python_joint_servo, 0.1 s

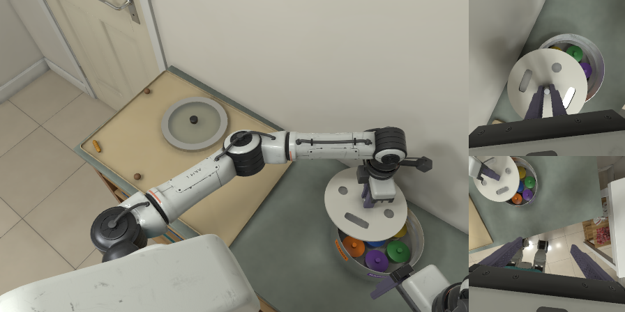R joints 119 31 -79 88 -64 115 -114, 416 -145 1155, 0 0 -100, 0 -100 0, 128. L joints 87 14 -71 52 76 -96 7, 630 124 937, 10 -6 -99, -48 -88 0, 17. Torso joints 318. Base. Camera 155 -80 1808, 22 48 -85, 89 -46 -3
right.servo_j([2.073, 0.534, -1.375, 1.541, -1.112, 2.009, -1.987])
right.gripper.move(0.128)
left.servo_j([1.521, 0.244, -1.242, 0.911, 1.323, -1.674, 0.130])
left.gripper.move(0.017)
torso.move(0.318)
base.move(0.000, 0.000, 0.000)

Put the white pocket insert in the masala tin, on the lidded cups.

right.servo_j([2.073, 0.534, -1.374, 1.542, -1.111, 2.008, -1.986])
left.servo_j([1.540, 0.165, -1.244, 0.780, 1.318, -1.649, 0.004])
left.gripper.move(0.000)
